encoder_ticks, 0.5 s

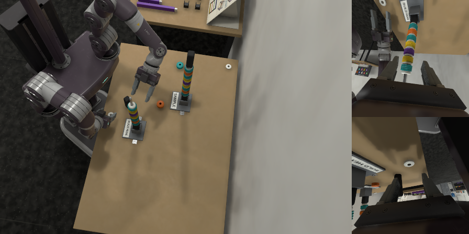R joints -5 30 44 119 -90 -44 -17, 228 -18 68, -22 67 -71, -95 -31 0, 60. L joints 11 3 15 122 -122 -58 50, 376 86 305, 13 -70 -70, 98 19 -1, 60. Torso joints 624. Base. Camera 845 -329 1568, -21 32 -93, 78 63 4
1987,2384,2544,3401,1019,1551,1852,60,2169,2083,2215,3437,656,1392,2619,60,624,0,0,2048

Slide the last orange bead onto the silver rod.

1981,2397,2561,3386,1037,1553,1830,60,2311,2216,2350,3408,759,1477,2337,60,624,0,0,2048
